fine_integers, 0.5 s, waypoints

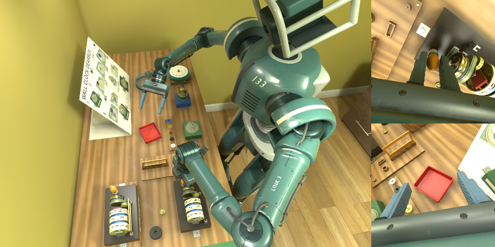R 456 -172 117, 40 72 -58, 87 -49 -1, 80. L 365 172 70, 4 0 -100, -32 95 -2, 22. Base. Camera 448 543 912, -13 -60 -79, -98 18 2
45557,-17201,11705,-21031,-12263,-10858,7968,36456,17153,6996,-4962,30644,-162,2174,0,0,0

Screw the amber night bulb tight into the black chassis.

45571,-17198,11726,-21033,-12266,-10859,7968,36479,17191,6993,12821,28330,170,1770,-3,9,0
